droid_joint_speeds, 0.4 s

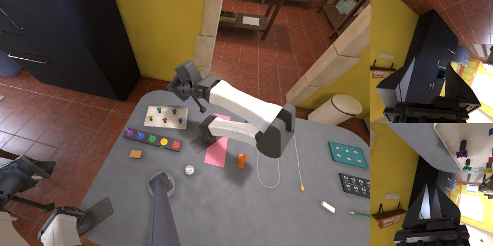R joints 12 -51 148 32 97 -20, 291 -287 118, 78 4 -62, -32 89 -34, 20. L joints -34 -50 152 30 47 -22, 283 325 111, 83 -26 -50, 21 97 -15, 75. Camera -105 -38 629, 42 -29 -86, -57 -82 0

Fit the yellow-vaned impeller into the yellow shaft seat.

[0.00, 1.19, -1.06, 0.73, -0.41, 0.77, 0.73, 0.00, 0.00, 0.00, 0.00, 0.00, 0.00, 0.00]
